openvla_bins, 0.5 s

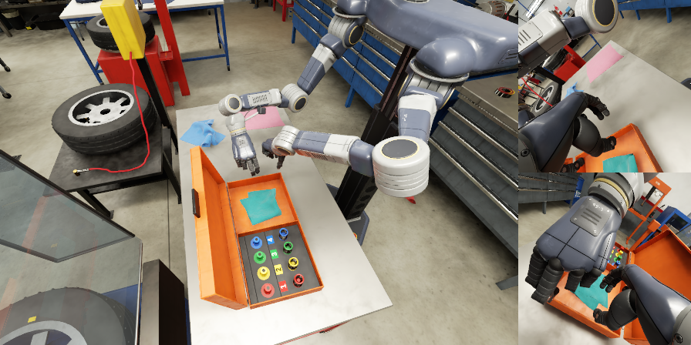R -23 -23 892, 17 65 74, 26 70 -67, 39, tips 15 20 124, 24 74 125, 6 74 125, -10 41 66, -22 39 60. L 67 -46 905, -2 64 77, 25 75 -61, 40, tips 15 -19 125, 24 -74 126, 6 -75 126, -10 -40 66, -21 -39 59. Base. Camera 817, -1 -63 -77

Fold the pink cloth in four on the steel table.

128 128 128 128 128 128 105 128 128 128 128 128 128 128 128 128 128 128 128 128 128 128 128 128 128 128 128 128 108 128 128 128 128 128 128 128 128 128 128 128 128 128 128 128 101 12 128
